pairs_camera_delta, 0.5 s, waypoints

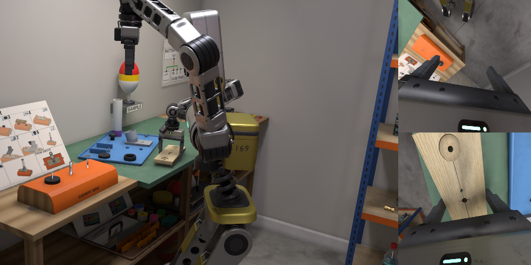R -135 98 2039, -7 96 28, -97 -13 20, 89. L -204 -191 1267, -7 96 28, 10 28 -95, 110. Base. Camera 696, 7 -96 -28

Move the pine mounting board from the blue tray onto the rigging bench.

R: position x=-1 y=+11 z=+5 grip=-10 | L: position x=-1 y=+0 z=+1 | base forward=-1 left=+0 turn_left=+0.0
